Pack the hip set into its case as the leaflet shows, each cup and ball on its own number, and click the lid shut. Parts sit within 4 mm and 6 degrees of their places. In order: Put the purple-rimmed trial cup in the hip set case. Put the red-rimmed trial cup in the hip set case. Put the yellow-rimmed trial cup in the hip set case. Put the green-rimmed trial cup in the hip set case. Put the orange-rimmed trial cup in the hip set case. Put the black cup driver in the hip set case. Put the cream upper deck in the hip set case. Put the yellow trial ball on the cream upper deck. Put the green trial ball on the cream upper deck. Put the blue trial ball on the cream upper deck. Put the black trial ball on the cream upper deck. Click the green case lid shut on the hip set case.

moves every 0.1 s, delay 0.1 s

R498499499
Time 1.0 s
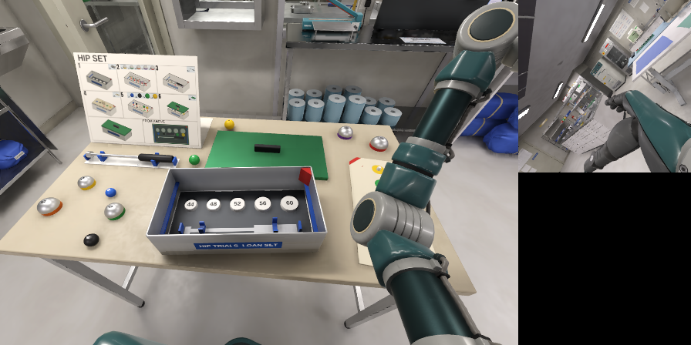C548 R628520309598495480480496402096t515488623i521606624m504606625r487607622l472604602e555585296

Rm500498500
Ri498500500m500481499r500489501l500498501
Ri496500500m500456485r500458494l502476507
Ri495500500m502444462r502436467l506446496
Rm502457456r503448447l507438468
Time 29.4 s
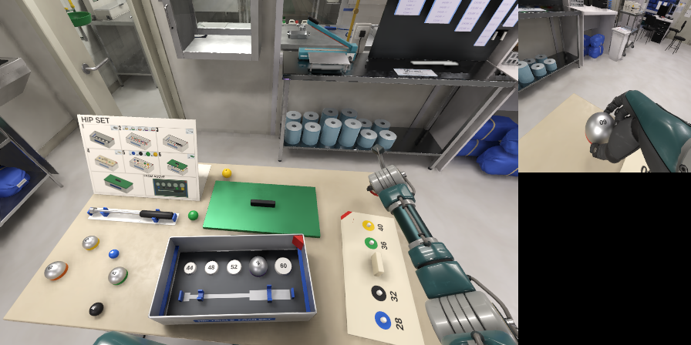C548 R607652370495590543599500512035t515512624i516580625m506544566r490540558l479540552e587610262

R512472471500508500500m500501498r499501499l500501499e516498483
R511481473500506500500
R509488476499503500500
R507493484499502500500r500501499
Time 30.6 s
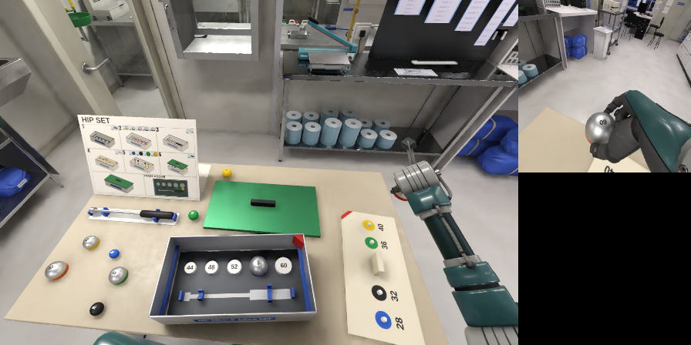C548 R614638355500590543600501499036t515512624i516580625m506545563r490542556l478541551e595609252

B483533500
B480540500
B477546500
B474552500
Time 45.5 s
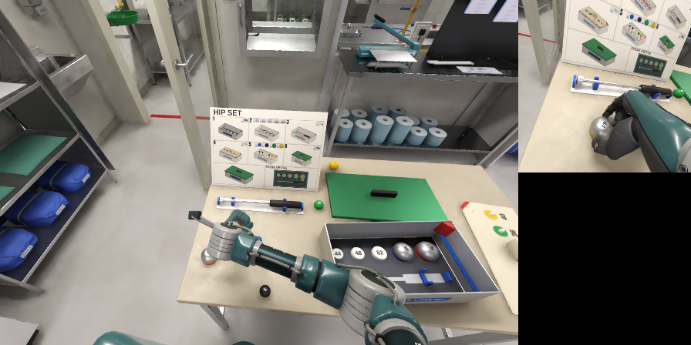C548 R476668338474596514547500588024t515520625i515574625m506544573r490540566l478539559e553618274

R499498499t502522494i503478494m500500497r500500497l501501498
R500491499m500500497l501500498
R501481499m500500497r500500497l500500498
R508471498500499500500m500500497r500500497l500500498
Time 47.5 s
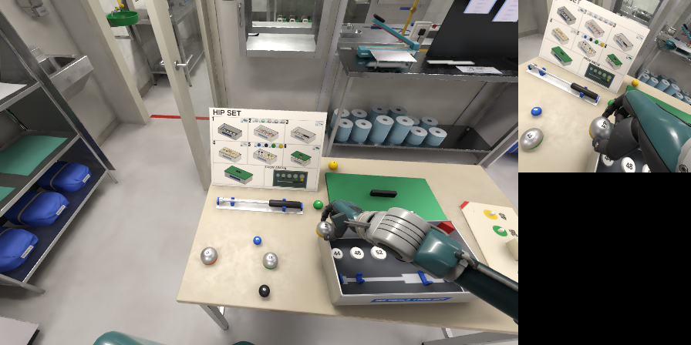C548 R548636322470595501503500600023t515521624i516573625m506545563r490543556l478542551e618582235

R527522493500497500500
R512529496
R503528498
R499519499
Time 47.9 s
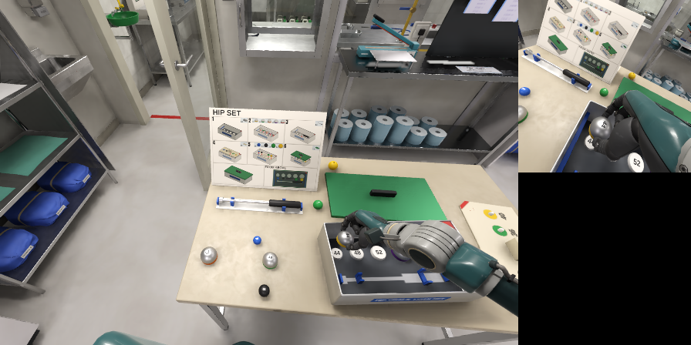C548 R561644319470595499497500600023t515521624i516573625m506545563r490543556l478542551e620579227

R499508499
hold
hold
hold
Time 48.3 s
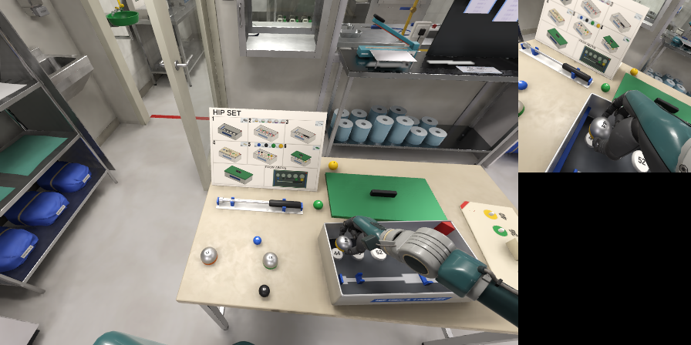C548 R562649319470595499497500600023t515521624i516573625m506545563r490543556l478542551e619581227

hold
hold
R497499500
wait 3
R498501499501500499500
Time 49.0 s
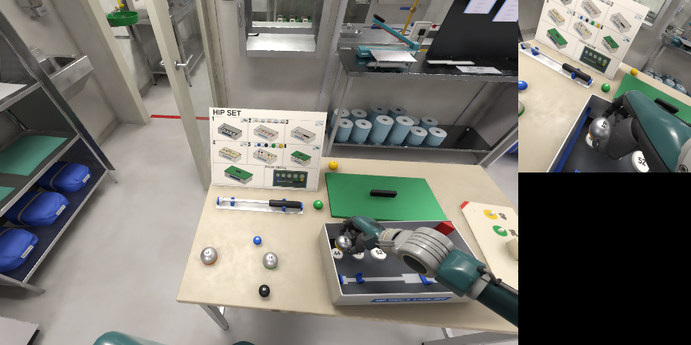C548 R561649319470595499497500600023t515521624i516573625m506545563r490543556l478542551e619581227

R498504498501500498500
R498512498
R499519499
R499524499
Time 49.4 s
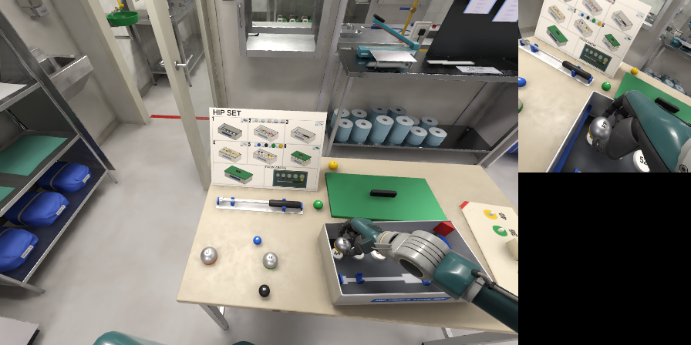C548 R561653319471596500497499600023t515521624i516573625m506545563r490543556l478542551e619583227

R499523499
R498520499
R498516499
R499512499
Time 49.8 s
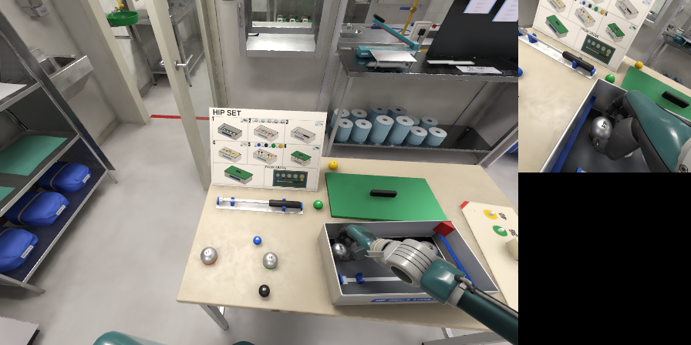C548 R561662319471596500497499600023t515521624i516573625m506545563r490543556l478542551e617587228

R499509500
R499507500
R499506499
R499504499
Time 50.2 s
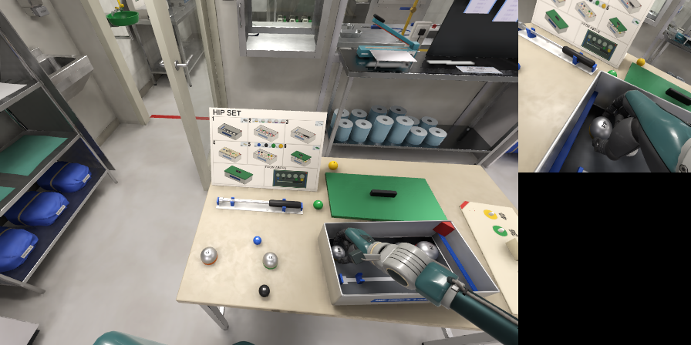C548 R561666319471596500497499600023t515521624i516573625m506545563r490543556l478542551e616590229

R499503499
hold
hold
Rt501516497i501483496
Rt500505499i500494499
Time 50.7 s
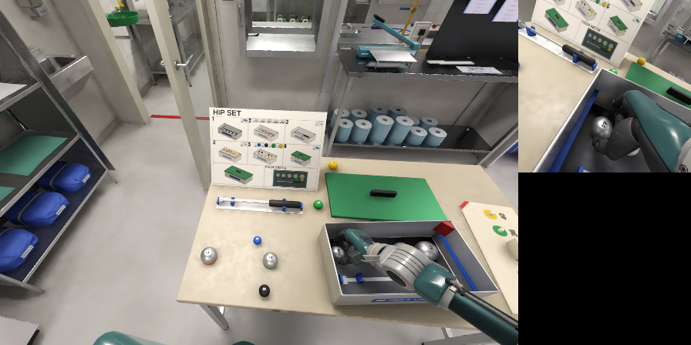C548 R561667319471596500497499600023t515521624i516573625m506545563r490543556l478542551e616590229

Rt500499500i500501500
Rt500499500
Rt500499500i501502500
Rt500498500i500502500
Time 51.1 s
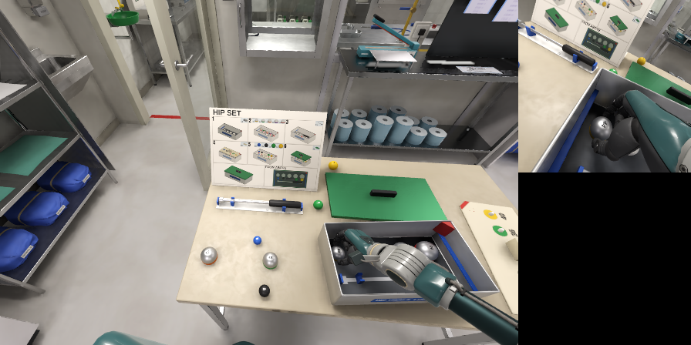C548 R561667319471596500497499600026t515519624i515575625m506545563r490543556l478542551e616590229

Rt500497500i500503500
Rt500497500i500503500
Ri500501500m500499503r500498502l500499502
Rm500499507r500499504l500499503
R498497500t500499500m500498507r501497505l501497504
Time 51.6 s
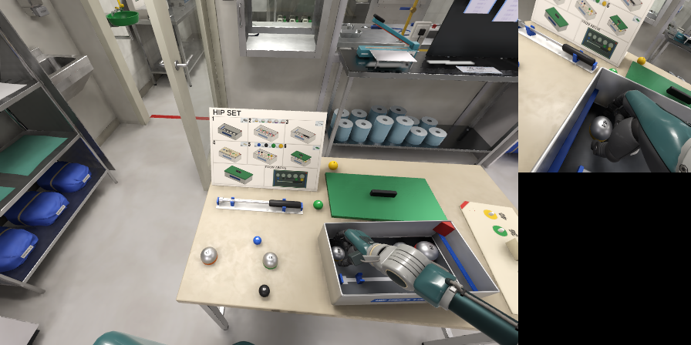C548 R561668319471596500497499600030t515516624i516578625m506544565r490542557l478541552e615590229

R498487500m500500506r500499506l501499505e504491500
R499473500m500500505e507484499
R499461500r500500504l500500503e509480496
R497454500e509479494
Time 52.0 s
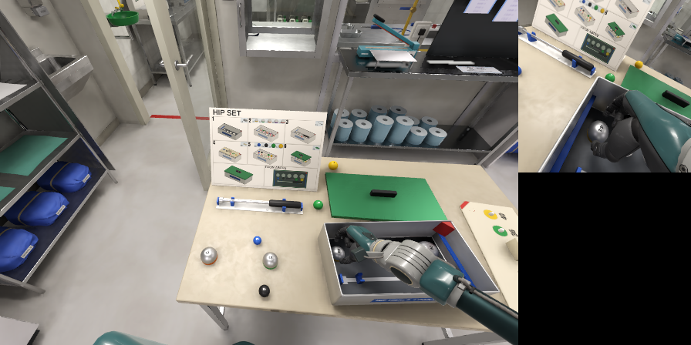C548 R561660319472596500498499600030t515515624i516578625m506543573r490540563l478540557e617587228

R489452499500502501500r500500502l500500502e506483497
R478457497500505501500
R462470495500509503500r500500501l501500501
R450484494500513504500
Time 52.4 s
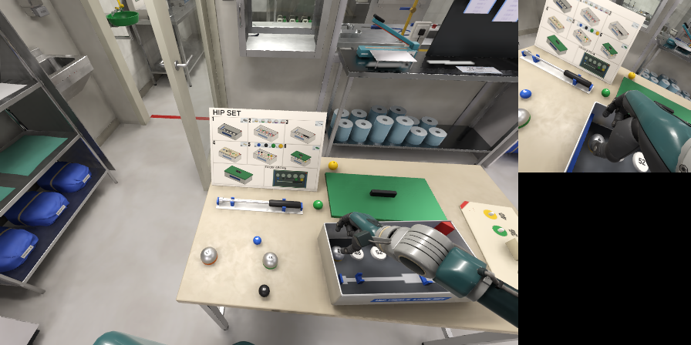C548 R555642318470596502503499600030t515515624i516578625m506543574r490540565l478539559e619581228

R445494494500516505500
R444498494500516505500e478536527
R445503493500516505500e471540529
R445508493501516504500e464544527
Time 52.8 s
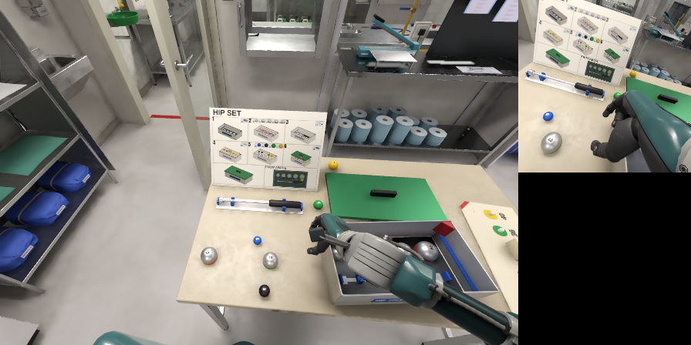C548 R533639316465593510525499597030t515515624i516578625m506543574r490540566l479539559e613594236

R448514493502515504500e458546521
R453519493502514504500e458542514
R467527495501510503500
R481531497500505501500
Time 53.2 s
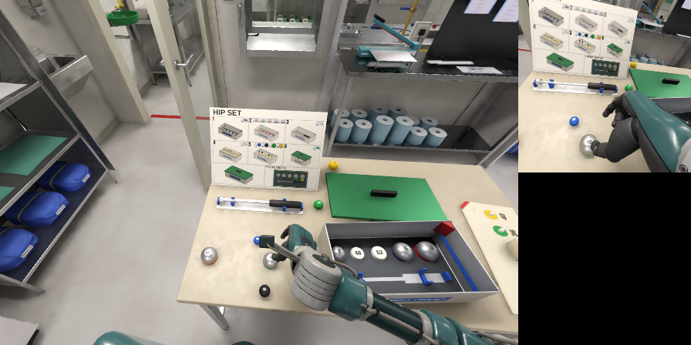C548 R512645313462590520545500589030t515515624i516578625m506543574r490540566l479539559e596612246

R492530498
R497525499
R499514500
hold
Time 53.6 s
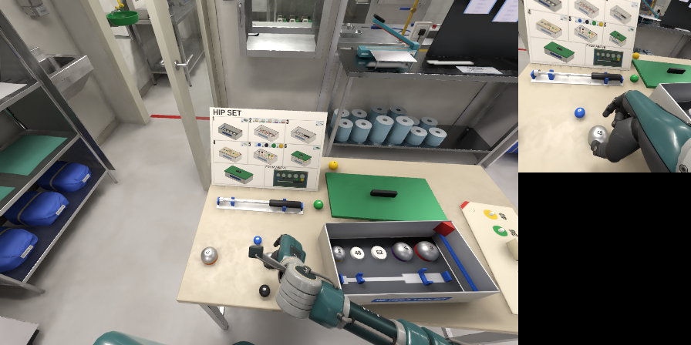C548 R509657313462590520547500588030t515515624i516578625m506543574r490540566l479539559e590619243

hold
R499500499
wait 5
R499508500t500494500i500506500e501499499
R499515500e501500497
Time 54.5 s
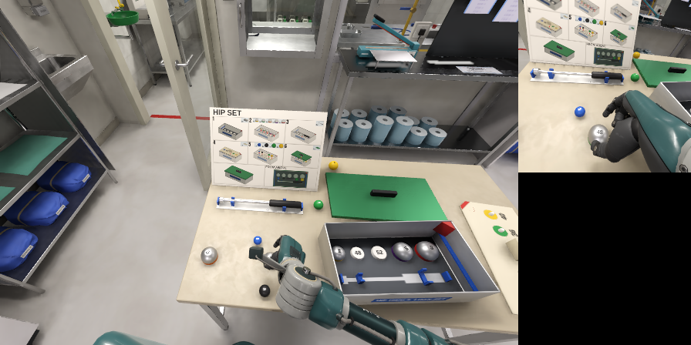C548 R509658313462590520547500588030t515515624i516578625m506543574r490540566l479539559e590619243

R499518500501501500500e500502495
R500518499
R499517499
R499515499
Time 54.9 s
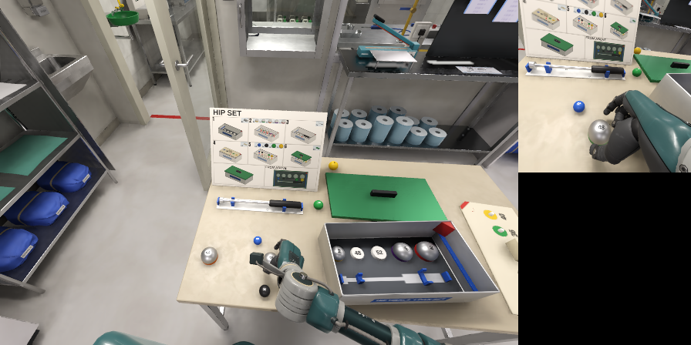C548 R510666313462590521548499588039t515510624i516583625m506543574r490540566l479539559e589620241

R499509500
hold
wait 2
Rt500507500i500495500
hold
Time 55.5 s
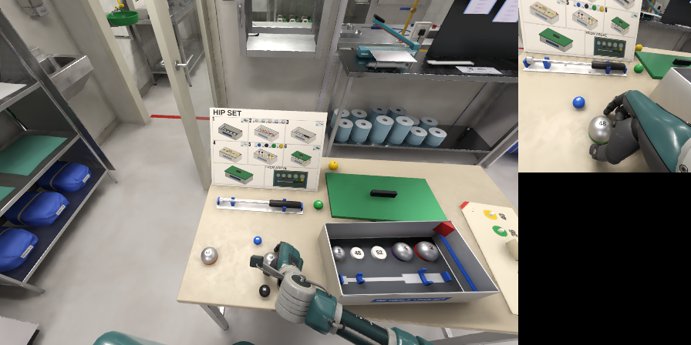C548 R510669313462590521548499588039t515510624i516583625m506543574r490540566l479539559e588621240

Ri500495500
Rt500504500i499495500
Rt500503500i499495500
Rt500503500i500495500
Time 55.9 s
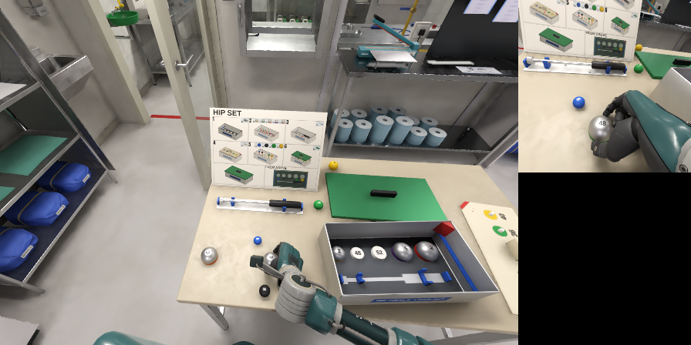C548 R510669313462590521548499588029t515516624i515578625m506543574r490540566l479539559e588621240

hold
Rt501512498i502489498m500500498r500500498l500500498
Rt501520496i502481496m500500497r500500497
Rt501522495i502480495m500500497l501500497
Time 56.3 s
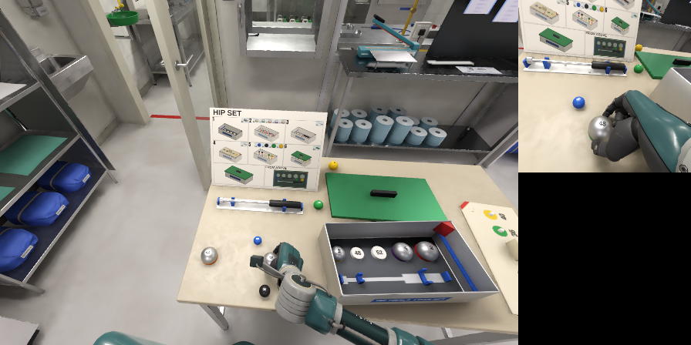C548 R510669313462590521548499588027t515517624i515575625m506543573r490540565l479539558e588621240

Rt501523495i502478495m500500497r500500497
R499498499m500500497r500500497l501501497
R499491499m500500497
R499481500t502522495m500500497r500500497l500500498
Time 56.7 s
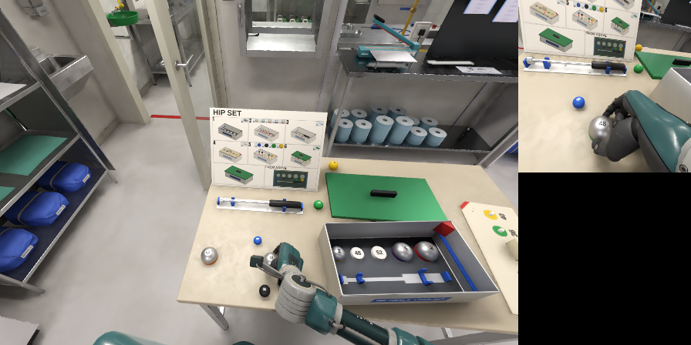C548 R510668313462590521548500588026t515518624i515574625m506543569r490540561l479540555e588621240

R503469500500502500500m500500497l500500498e507493507
R510459501500505500500m500500497r500501497l500500498e510490508
R519455501500507500500e513487505
R528457501500508500500m500501498l500501498e518484500
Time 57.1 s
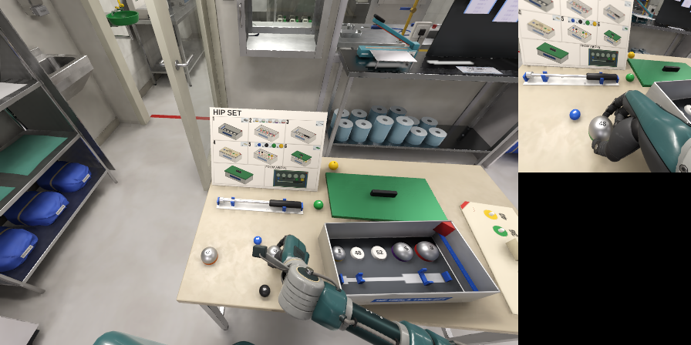C548 R513654314463590523552500585026t515518624i515574625m506543565r491540558l479540553e591618242

R537463502500509500500e522481495
R544470503500510500500m500501498r499501499e525479489
R548478503500510500500e527477483
R551485503500510500500e527475478
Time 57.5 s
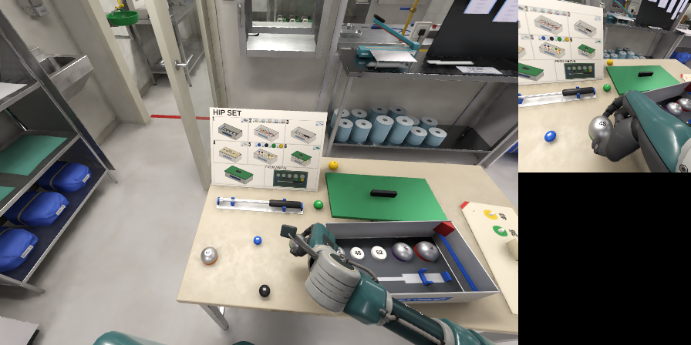C548 R530639315466590528563500577026t515518624i515574625m506544563r490541557l479541551e600611240

R552492503500510500500r500501499l500501500e525475475
R553498504500510500500e522475473
R552506504500510499500e519478473
R551513503500510499500
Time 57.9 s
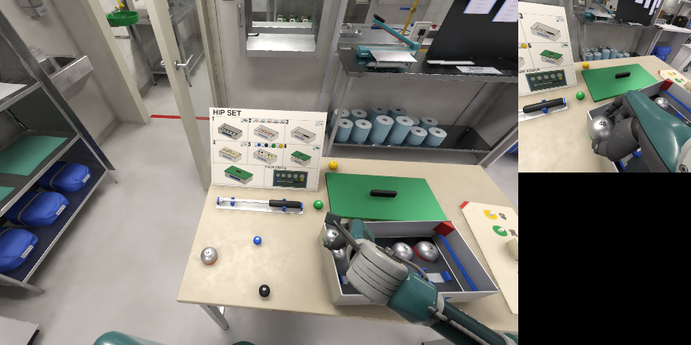C548 R553637317470590532574500567026t515518624i515574625m506545563r490542556l478542551e610601231

R547521502500509500500
R542529502500509500500
R532534501500508500500
R521535501500506500500
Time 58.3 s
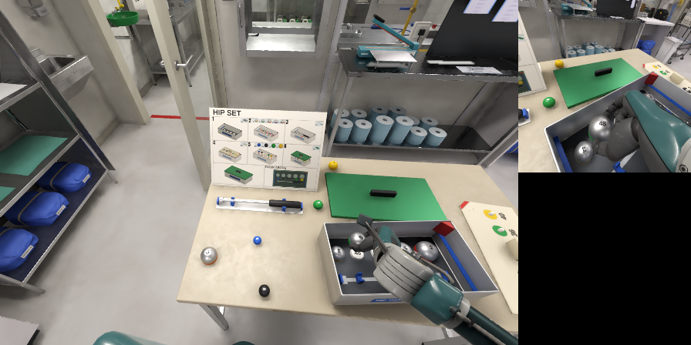C548 R572647318475590536582500557026t515518624i515574625m506545563r490542556l478542551e614595221

R511532500500504499500
R504528499e496508500
R500519499
R499508499
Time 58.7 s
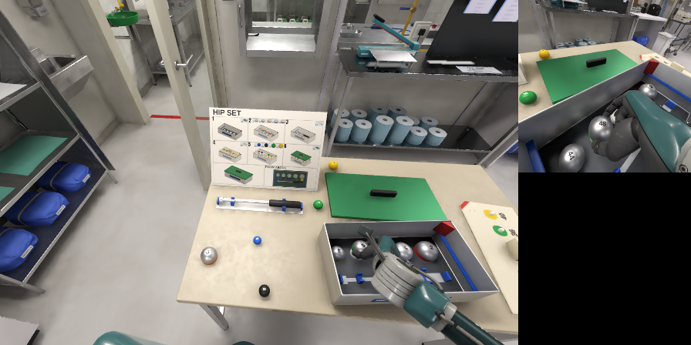C548 R577660319477590537585500553026t515518624i515574625m506545563r490542556l478542551e612599219

R499502499
hold
hold
R499503500
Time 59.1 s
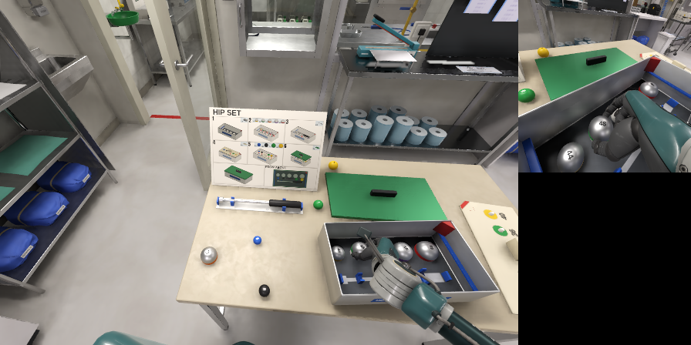C548 R577662319477590537585500553026t515518624i515574625m506545563r490542556l478542551e611600220

R499507500
R499509500500501499500
R499508499
R499506499
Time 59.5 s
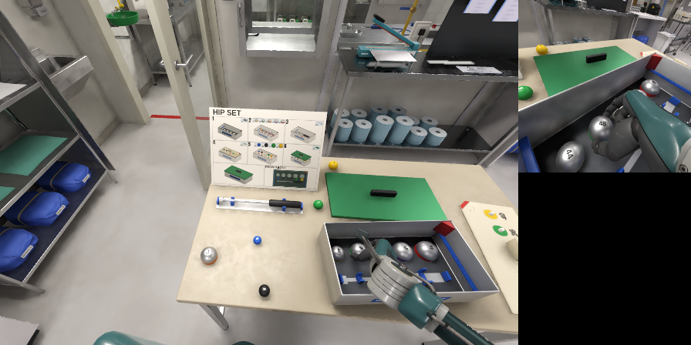C548 R577665319478590537585500552026t515518624i515574625m506545563r490542556l478542551e610601220

R499505500
R499504500
R499503499
R499502499
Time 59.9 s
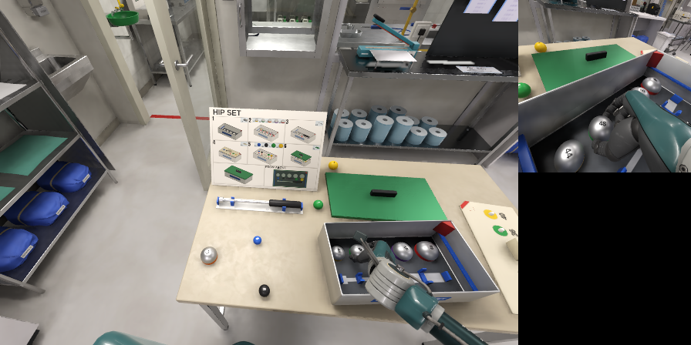C548 R578667319478590537585499552026t515518624i515574625m506545563r490542556l478542551e610602220

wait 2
Rt500511498i501489498
Rt499500500i500499500
Rt500499500i500501500
Rt500499500i500502500
Rt500499500i500502500
